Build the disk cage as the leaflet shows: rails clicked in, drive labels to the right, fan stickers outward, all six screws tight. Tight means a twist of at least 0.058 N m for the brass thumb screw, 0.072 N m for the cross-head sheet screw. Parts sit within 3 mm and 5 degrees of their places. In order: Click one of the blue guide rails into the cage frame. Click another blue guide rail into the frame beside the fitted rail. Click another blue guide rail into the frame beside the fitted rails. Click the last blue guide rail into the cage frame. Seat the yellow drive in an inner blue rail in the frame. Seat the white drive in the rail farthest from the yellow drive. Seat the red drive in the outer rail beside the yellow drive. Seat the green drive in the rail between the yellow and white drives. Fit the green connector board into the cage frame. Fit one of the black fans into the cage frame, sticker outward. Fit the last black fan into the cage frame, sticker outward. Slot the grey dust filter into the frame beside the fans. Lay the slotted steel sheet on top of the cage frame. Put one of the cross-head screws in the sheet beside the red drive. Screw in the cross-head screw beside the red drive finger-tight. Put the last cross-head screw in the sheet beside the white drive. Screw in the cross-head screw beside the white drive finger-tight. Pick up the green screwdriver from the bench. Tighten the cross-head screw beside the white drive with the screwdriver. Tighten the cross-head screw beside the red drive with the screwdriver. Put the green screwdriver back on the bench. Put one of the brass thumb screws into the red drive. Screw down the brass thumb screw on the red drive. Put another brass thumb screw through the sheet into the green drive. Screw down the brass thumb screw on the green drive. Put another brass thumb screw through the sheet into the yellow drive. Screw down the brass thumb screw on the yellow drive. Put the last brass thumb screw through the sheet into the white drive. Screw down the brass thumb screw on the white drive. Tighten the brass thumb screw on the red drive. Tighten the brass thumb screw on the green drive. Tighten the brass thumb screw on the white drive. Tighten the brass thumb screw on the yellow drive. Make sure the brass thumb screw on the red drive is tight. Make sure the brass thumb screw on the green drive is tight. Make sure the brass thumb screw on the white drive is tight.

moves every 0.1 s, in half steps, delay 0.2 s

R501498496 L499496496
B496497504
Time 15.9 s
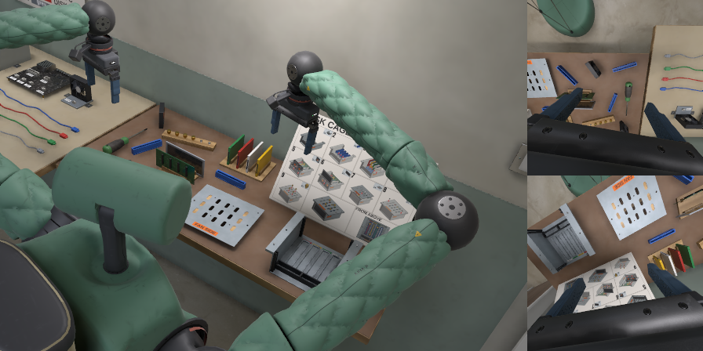C537 R547689535500600500428500569110e614654429 L414687569500600500428500569110e312641494

R499496498 B487489514
L499494492 B476479525
B467471534
B462468538
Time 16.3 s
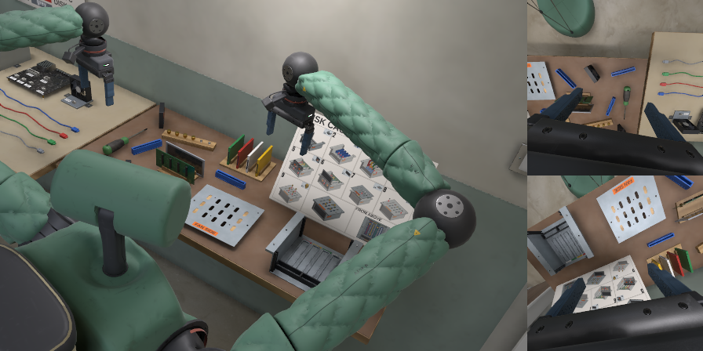C537 R540690532500600499425500566110e612654428 L406688561500600499425501566110e307641479

B462468539
B468473534
B477480524
B489491511
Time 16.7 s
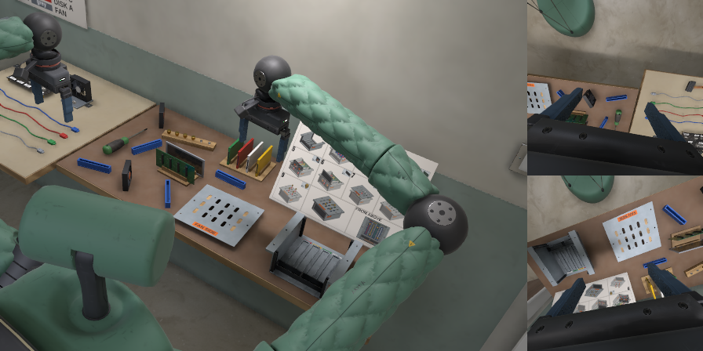C537 R523688518500600500418500557110e606654425 L387686531500600500418500557110e298641443

R503502504
hold
hold
hold
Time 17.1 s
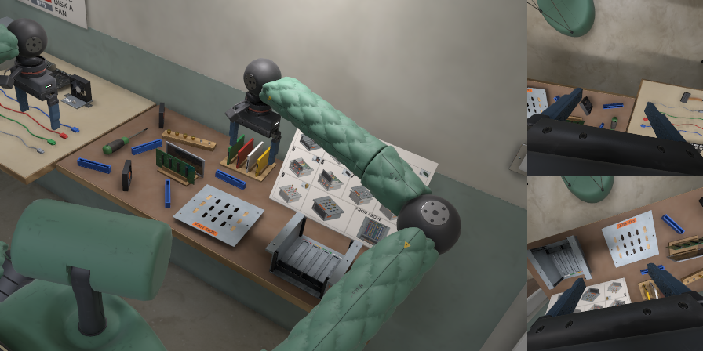C537 R521690519500600499417500555110e604654425 L384688529500600499417501556110e296641438

hold
hold
hold
hold
